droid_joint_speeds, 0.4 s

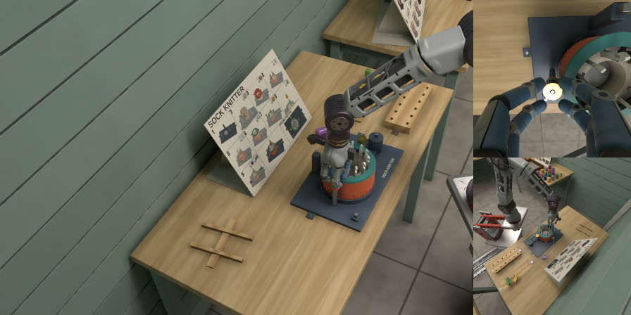R joints 8 17 113 0 50 118, 780 -69 144, 0 0 -100, -59 -81 0, 17, tips 18 -17 147, 18 16 146, -18 16 146, -18 -16 146. Torso joints 312. Camera 1029 940 1335, 2 -69 -72, -99 8 -10

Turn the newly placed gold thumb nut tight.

[0.00, 0.00, 0.00, 0.00, 0.00, -2.10, 0.88, 0.000, 0.000, 0.000, 0.000, 0.000, 0.000, 0.000, 0.000, 0.000, 0.000, 0.000, 0.000, 0.000]
